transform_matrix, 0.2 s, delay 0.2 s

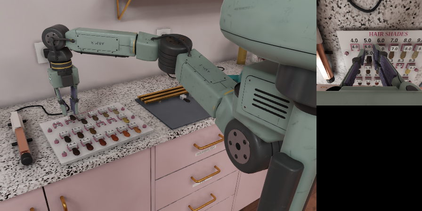R 817 211 64, -1 0 -100, -1 -100 0, 21. Base. Camera 0 416 476, 73 -52 -45, -58 -82 1
matrix: 1.000 -0.009 -0.007 0.817 -0.009 -1.000 0.001 0.211 -0.007 -0.001 -1.000 0.064; gripper: 0.021
base: 0.000 0.000 0.000

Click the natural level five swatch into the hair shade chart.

matrix: 1.000 -0.007 0.001 0.819 -0.007 -1.000 -0.002 0.217 0.001 0.002 -1.000 0.054; gripper: 0.012
